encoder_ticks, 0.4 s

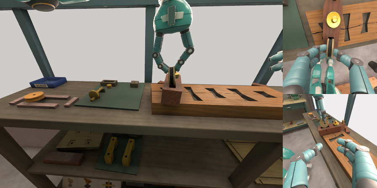R joints 52 23 5 85 86 -98 34, 526 -86 179, -1 90 -44, 100 1 0, 37, tips 0 -28 145, 12 26 146, -12 26 146. L joints 83 55 -55 103 -93 93 -10, 487 139 154, 7 -12 -99, 29 -95 13, 13, tips 0 15 145, 12 -15 147, -12 -15 147. Torso joints 466. Base. Head 33 28. Camera 184 50 223, 74 48 -47, 54 -84 0
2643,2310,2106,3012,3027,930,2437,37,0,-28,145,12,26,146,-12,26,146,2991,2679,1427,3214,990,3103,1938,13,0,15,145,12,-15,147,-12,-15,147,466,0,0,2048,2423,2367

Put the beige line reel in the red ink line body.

2643,2309,2106,3012,3027,931,2438,37,0,-28,146,12,26,146,-12,26,146,3019,2638,1391,3182,974,3143,1952,0,0,2,140,12,-3,143,-12,-5,143,466,0,0,2048,2422,2367
